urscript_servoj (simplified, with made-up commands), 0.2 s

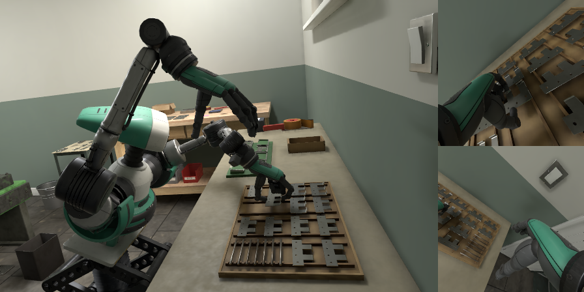R joints 159 49 -77 64 -93 110 -164, 554 -351 1174, -1 0 -100, 100 0 -1, 96, tips 15 -12 123, 21 106 124, 4 106 125, -13 107 122, -28 104 102. L joints 133 13 -91 88 70 -84 76, 624 -64 880, 4 -1 -100, -100 0 -4, 25, tips 16 -19 107, 17 -74 108, 6 -44 69, -9 -40 61, -21 -40 56. Torso joints 60. Base. Camera 685 -961 1304, -22 94 -25, 97 20 -13
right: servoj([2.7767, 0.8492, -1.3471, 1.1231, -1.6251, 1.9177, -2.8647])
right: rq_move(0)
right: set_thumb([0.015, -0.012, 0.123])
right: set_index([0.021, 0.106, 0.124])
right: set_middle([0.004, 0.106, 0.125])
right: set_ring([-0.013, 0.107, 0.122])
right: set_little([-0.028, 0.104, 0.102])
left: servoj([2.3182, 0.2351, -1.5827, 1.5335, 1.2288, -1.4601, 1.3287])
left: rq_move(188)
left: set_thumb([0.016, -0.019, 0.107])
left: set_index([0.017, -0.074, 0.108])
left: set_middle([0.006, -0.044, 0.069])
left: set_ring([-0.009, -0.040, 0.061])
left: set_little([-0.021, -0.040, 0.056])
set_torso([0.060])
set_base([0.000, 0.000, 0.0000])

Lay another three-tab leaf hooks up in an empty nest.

right: servoj([2.7775, 0.8477, -1.3471, 1.1230, -1.6252, 1.9181, -2.8636])
left: servoj([2.3588, 0.3206, -1.5736, 1.6057, 1.2695, -1.4745, 1.3096])
left: rq_move(227)
left: set_thumb([0.016, -0.022, 0.106])
left: set_index([0.017, -0.070, 0.107])
left: set_middle([0.006, -0.044, 0.066])
left: set_ring([-0.010, -0.040, 0.059])
left: set_little([-0.021, -0.040, 0.054])
